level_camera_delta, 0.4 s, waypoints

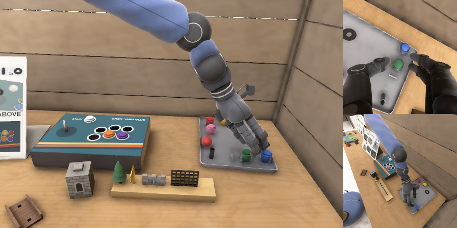R 241 381 552, 53 85 -1, 29 -19 -94, 47, tips 0 -35 176, 15 34 178, -15 35 178. Base. Camera 443, 1 47 88, 100 -3 0

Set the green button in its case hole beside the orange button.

R501525500500500500487t500508500i500493500m500493499 B500500500
